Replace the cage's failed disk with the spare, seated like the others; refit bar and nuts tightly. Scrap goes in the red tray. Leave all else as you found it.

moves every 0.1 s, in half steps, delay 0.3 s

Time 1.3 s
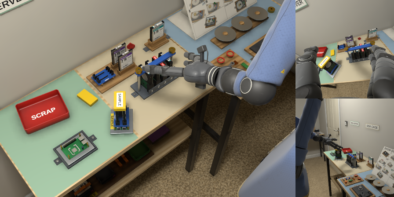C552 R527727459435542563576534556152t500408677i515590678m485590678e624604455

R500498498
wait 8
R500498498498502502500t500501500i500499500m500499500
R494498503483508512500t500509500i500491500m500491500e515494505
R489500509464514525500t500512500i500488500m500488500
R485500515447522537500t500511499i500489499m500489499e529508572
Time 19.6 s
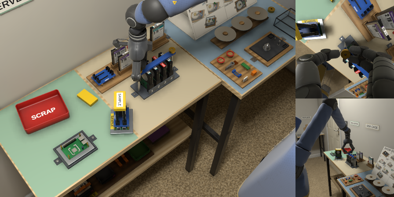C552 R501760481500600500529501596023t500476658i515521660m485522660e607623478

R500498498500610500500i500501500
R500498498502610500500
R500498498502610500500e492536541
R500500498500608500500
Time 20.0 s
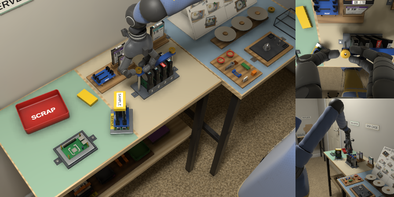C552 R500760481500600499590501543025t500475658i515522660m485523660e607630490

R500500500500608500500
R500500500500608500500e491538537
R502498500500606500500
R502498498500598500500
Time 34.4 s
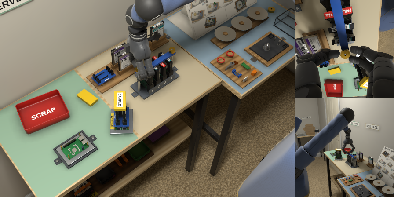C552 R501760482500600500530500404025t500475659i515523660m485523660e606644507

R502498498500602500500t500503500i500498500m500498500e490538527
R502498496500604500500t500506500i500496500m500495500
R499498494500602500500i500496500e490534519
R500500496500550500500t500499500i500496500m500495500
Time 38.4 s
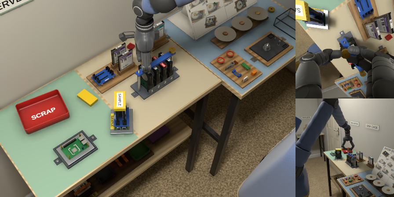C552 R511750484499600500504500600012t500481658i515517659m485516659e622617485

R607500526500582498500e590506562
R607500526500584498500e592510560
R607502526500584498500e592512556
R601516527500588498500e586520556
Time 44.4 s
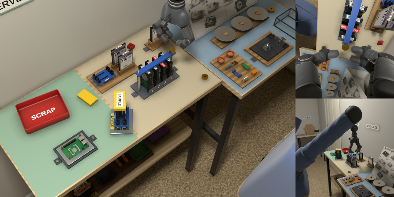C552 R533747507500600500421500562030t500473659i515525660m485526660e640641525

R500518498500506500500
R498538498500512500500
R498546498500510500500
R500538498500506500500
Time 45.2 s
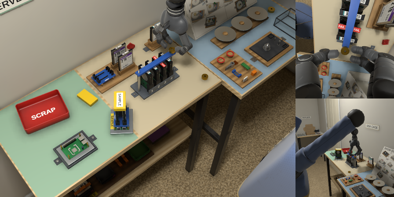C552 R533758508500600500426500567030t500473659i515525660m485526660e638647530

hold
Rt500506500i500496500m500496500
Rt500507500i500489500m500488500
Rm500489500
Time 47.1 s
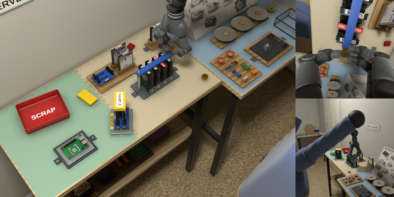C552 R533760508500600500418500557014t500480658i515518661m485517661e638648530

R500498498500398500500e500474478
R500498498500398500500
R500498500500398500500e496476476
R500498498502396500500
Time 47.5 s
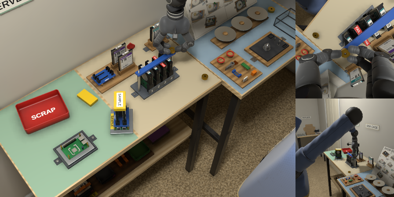C552 R533760508500600500401500488014t500480658i515518661m485517661e639641525

R500498498502398500500e493474472
R500498498502396498500
R500498498502398498500t500518490i500482490m500482489e491474469
R500498498500398500500t500514492i500485492m500484491e493472469
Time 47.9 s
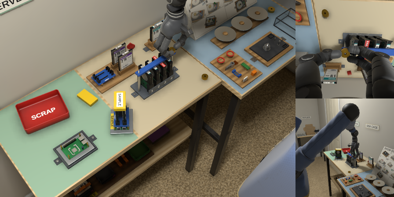C552 R533760508500600500436499423014t500480658i515518661m485517661e639635519

R500498498500398500500t500511494i500488493m500487493
R500500498502398500500t500508496i500490495m500490494
R500498498502398500500t500507497i500491495e491474465
R500498498502398500500m500491495
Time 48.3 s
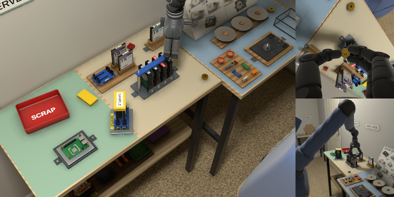C552 R533760508500600499506499400014t500480658i515517661m485517661e637629512

R500498498500396500500e488474459
R500498498500392500500t500508496m500490495
R500498498502392500500
R500498498502392500500e484476457
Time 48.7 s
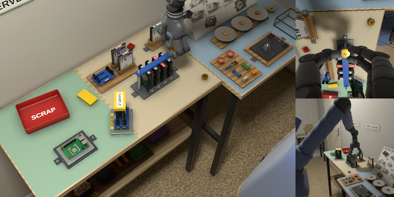C552 R532760508500600499573500431015t500480658i515517661m485517661e636623504

R500498498500392500500
R500498498500394500500e484478455
R500498498500392500500
R500498496502392500500t500509496i500490495m500490494
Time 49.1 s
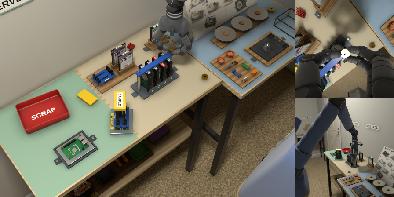C552 R532760508500600500600500503015t500480658i515517660m485517661e633618495

R500498496502394500500e481482452
R500498496500394500500t500510496
R500498498500396500500
R502498498500400500500t500508496i500491495m500491495e490494481
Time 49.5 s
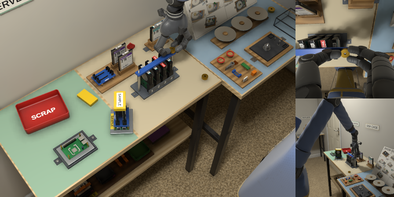C552 R532760508500600500569500573014t500479658i515517660m485517661e630613484

R502498498500402500500t500503498i500496498m500496498e496500498
R502498498500402500500t500499500i500501500m500501500e499504506
R500500496500448500500t500498500i500502500m500502500e512516543
R500500496500528500500t500497500i500504500m500504500e524534584
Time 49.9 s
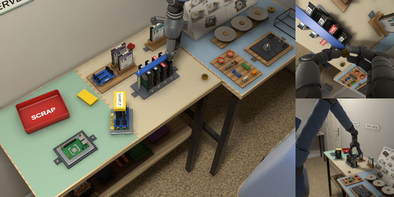C552 R533760508500600500501500600015t500479658i515517660m485517661e628611479

R498500498500584500500t500496500i500504500m500505500
R498498498500606500500t500498500i500504500
R498496496500608500500i500502500
R500498496500606500500i500502500m500502500
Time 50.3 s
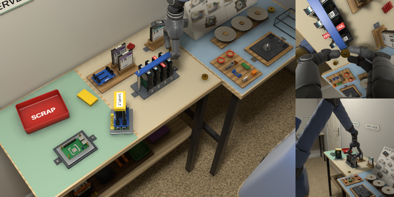C552 R533760508500600499506501600022t500476658i515521661m485520661e633615490

R498498498500606500500
R498500498500608500500e502530542
R498498498500606500500i500500499
R500498498500606500500m500500499
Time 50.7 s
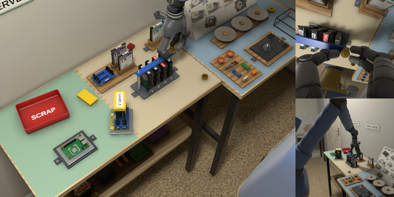C552 R532760508500600500575501566025t500475658i515523661m485523661e635621502

R500498498500606500500
R500500500500604500500e499532536
R500500498500602498500
R500498498500602500500
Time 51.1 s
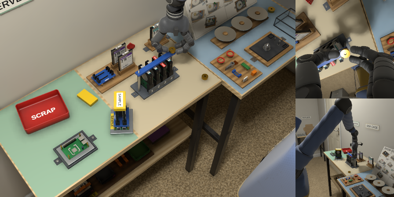C552 R532760508499600500600501494025t500475658i515523660m485523660e637628511

R500498498500602500500e499532534
R502498500500602500500
R502498498500602500500
R502498498500602500500e499532528
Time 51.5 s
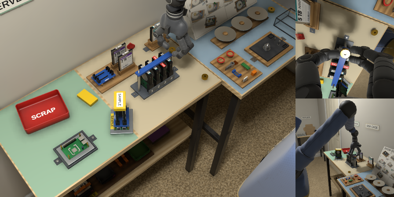C552 R532760508499600500568500427025t500475658i515523660m485523660e638634517

R500498496500602498500
R500498496500602500500
R500500496500600500500e498530524
R502498498500600500500
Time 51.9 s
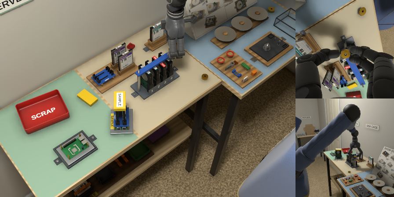C552 R533760508500600500500500400025t500475658i515523660m485523660e638640523

R502498496500602500500
R502498496500600500500e496530522
R500500496500602500500
R500498496500602500500e494528519
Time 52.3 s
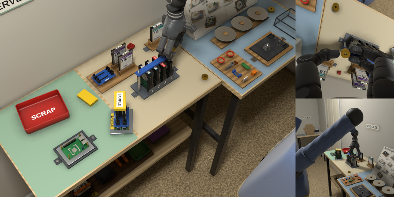C552 R533760508500600500432500426025t500475658i515523660m485523660e639646529

R500498496500600500500
R500498496500602500500e496528516
R500498496500602500500t500505500i500495500m500495500
R500498496500600500500e495526515
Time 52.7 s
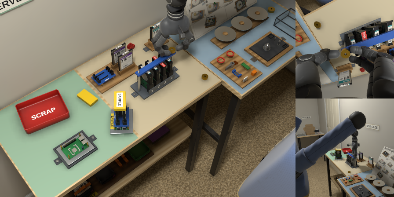C552 R533760508500600500400500492025t500475658i515523660m485523660e638652533

R500498496500588500500m500495500
R500498496500554500500t500498500i500501500m500501500
Rt500508495i500493496m500493496
Rt500518489i500485492m500485492
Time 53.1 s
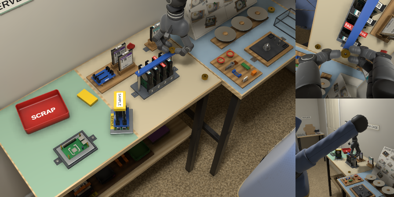C552 R533760508500600500419500559017t500479659i515519660m485519660e638657536

Rt500524485i500480489m500481490
R500496498502490500500t500519489i500484492m500485492
R498494498502454500500t500517491i500486494m500486494e499488494
R498494500500418500500t500516491m500487494
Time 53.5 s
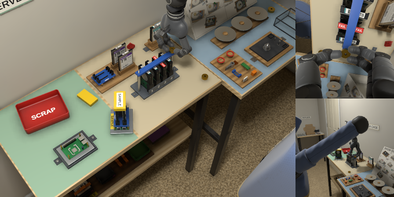C552 R533760508500600500424500565012t500482657i515517658m485516658e637658536

R498496500500402500500t500517490e503478486
R498496498500398500500t500516491
R498496498500398500500t500513493i500489495m500490495e500474482
R498496498500396498500t500512494i500490496m500491495
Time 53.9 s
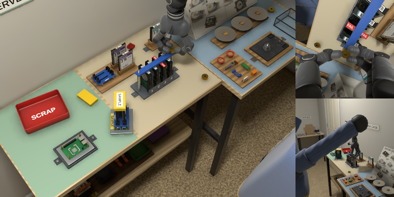C552 R533760508500600500402500522011t500482657i515516659m485515659e638654534

R498496498502396500500t500510495i500491496m500492496
R498498498500398500500t500509495i500492496m500493496e500476482
R498498496500398500500t500508496i500493497m500494497
R498498496500398500500
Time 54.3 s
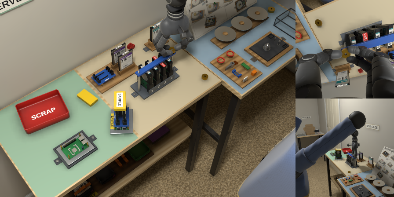C552 R533760508500600500413500450012t500481658i515517659m485516659e638649530

R498498496500398500500e498476478
R500498496502398500500
R500498496502398500500
R500498496500400500500e498474476
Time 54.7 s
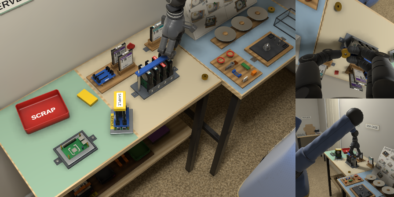C552 R533760508500600499470499405012t500481658i515517659m485516659e638643526

R500498496500398500500
R500498496500400500500
R500498496500398500500e495474472
R500498496500398500500
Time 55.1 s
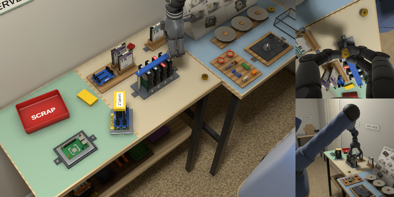C552 R532760508500600500543500410013t500481658i515517659m485516659e638636520

R502498496502396500500t500509495m500493496
R502498496500394500500e495472468
R502498496500394500500
R502498498500394500500
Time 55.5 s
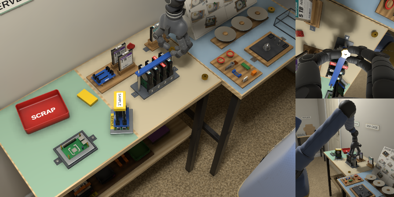C552 R532760508500600500593500463013t500481658i515517659m485516659e637630513

R502498498500394500500e492474463
R502498498500394500500t500510495i500492496m500492496
R502498498500394500500
R502498498500394500500e490476461
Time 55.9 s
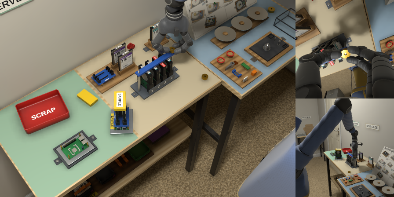C552 R532760508500600500592500539012t500481658i515517659m485516659e635624505

R500498498500394500500
R500498498500392500500t500508497i500494498m500494497
R500498500500392500500t500503499i500498499m500498499e486480457
R500498500500402500500t500499500i500501500m500501500
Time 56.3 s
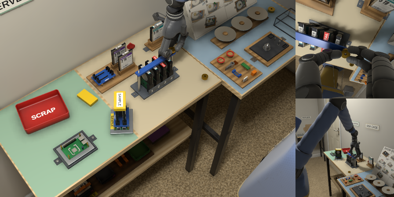C552 R532760507500600500538500592012t500481657i515516659m485516659e633618495

R500498498500474500500t500498500i500502500m500502500e499504506
R498498498500552500500t500497500i500503500m500503500
R498498500500598500500t500497500i500503500m500503500
R498498498500608500500t500497500i500503500m500503500
